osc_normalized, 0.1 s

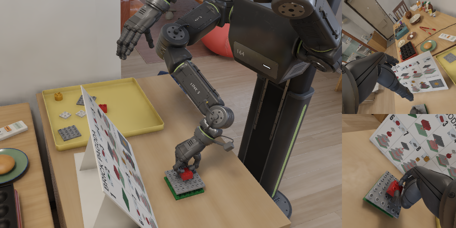R 489 107 59, 0 0 -100, 97 -26 0, 7, tips 14 25 90, 15 52 91, 6 36 58, -8 35 51, -18 33 47. L 565 -62 413, 0 0 -100, -100 0 0, 81, tips 13 10 103, 18 -89 104, 3 -90 105, -11 -90 102, -24 -88 86. Base. Camera 1047 652 828, -53 -61 -58, -79 61 8

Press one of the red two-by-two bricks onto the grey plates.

[0.002, -0.005, -0.010, 0.000, 0.000, 0.000, 0.91, 0.000, 0.000, 0.000, 0.000, 0.000, 0.000, 0.000, 0.000, 0.000, 0.000, 0.000, 0.000, 0.000, 0.000, 0.000, 0.000, 0.000, 0.000, 0.000, 0.000, 0.000, -1.00, 0.000, 0.000, 0.000, 0.000, 0.000, 0.000, 0.000, 0.000, 0.000, 0.000, 0.000, 0.000, 0.000, 0.000, 0.000, 0.000, 0.000, 0.000]
